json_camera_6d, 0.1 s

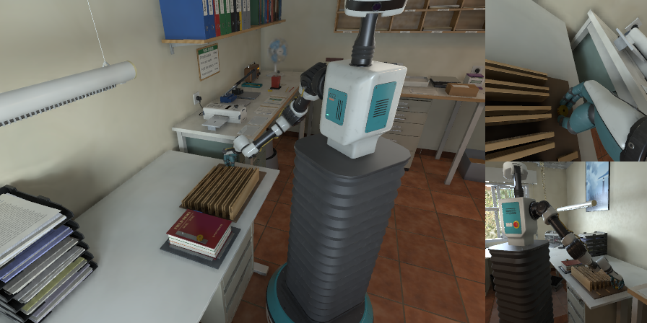R -74 30 1599, 4 86 51, -61 -39 70, 19, tips 15 31 124, 24 65 126, 6 64 125, -10 40 59, -21 40 54. Base. Camera 864, -4 -86 -51
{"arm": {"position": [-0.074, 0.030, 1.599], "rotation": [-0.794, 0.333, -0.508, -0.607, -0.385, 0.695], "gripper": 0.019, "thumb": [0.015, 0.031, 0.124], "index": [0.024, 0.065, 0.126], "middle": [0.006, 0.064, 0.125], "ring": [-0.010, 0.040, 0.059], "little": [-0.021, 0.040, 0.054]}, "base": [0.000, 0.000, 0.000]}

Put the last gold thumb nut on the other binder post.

{"arm": {"position": [-0.074, 0.030, 1.599], "rotation": [-0.794, 0.333, -0.508, -0.607, -0.385, 0.695], "gripper": 0.003, "thumb": [0.016, 0.042, 0.121], "index": [0.023, 0.056, 0.123], "middle": [0.006, 0.058, 0.123], "ring": [-0.010, 0.041, 0.057], "little": [-0.021, 0.041, 0.053]}, "base": [0.000, 0.000, 0.000]}
